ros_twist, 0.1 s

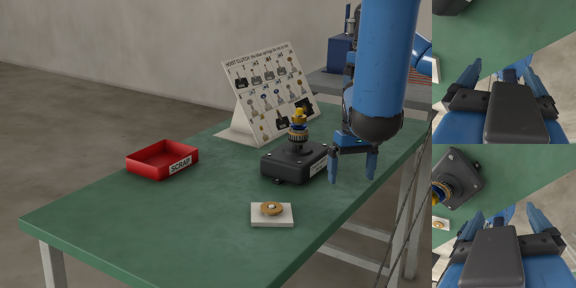R 506 -186 216, 0 -1 -100, 0 -100 1, 94. L 354 -15 57, 0 0 -100, -35 -94 0, 94. Base. Camera -533 915 650, 80 -47 -37, -51 -86 -1

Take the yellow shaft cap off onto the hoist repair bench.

right_twist: {linear: {x: 0.065, y: 0.216, z: 0.032}, angular: {x: 0.00, y: 0.00, z: 0.00}}
right_gripper: {position: 0.094}
left_twist: {linear: {x: 0.007, y: -0.001, z: -0.007}, angular: {x: 0.02, y: 0.04, z: -2.12}}
left_gripper: {position: 0.094}
cmd_vel: {linear: {x: 0.000, y: 0.000}, angular: {z: 0.00}}
